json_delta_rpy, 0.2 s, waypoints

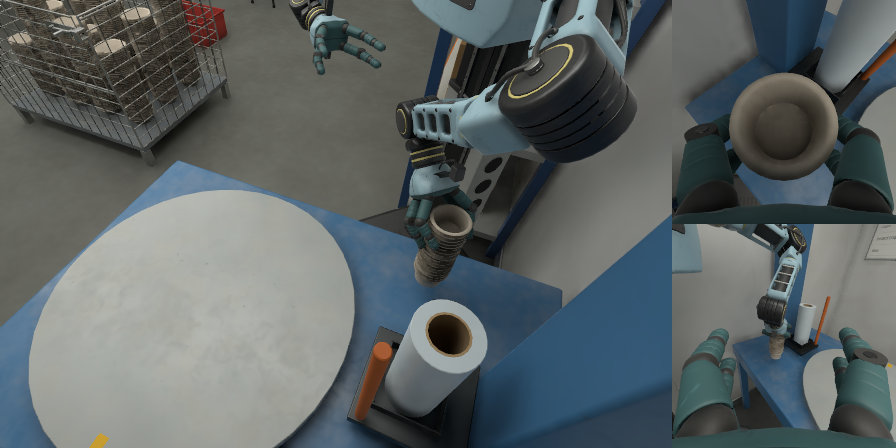R 288 -21 334, -7 100 -7, 99 8 11, 112, tips 19 -66 131, 19 66 131, -19 66 131, -19 -66 131. L 247 346 166, 2 73 -68, 100 -3 0, 54, tips 19 34 131, 19 -36 131, -19 -41 131, -19 39 131. Camera 595 633 694, -25 -57 -78, -93 38 2

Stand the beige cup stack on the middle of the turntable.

{"right": {"position": {"x": 0.5, "y": -0.3, "z": -0.1}}, "left": {"position": {"x": 63.8, "y": -18.7, "z": 16.9}, "rotation": {"roll": 0.5, "pitch": -0.1, "yaw": -9.3}, "grip": 0.35, "thumb": {"thumb_x": -0.1, "thumb_y": -8.4, "thumb_z": -0.8}, "index": {"index_x": 0.0, "index_y": 12.1, "index_z": -1.7}, "middle": {"middle_x": 0.0, "middle_y": 14.7, "middle_z": -1.0}, "ring": {"ring_x": 0.0, "ring_y": -13.1, "ring_z": -1.0}}}
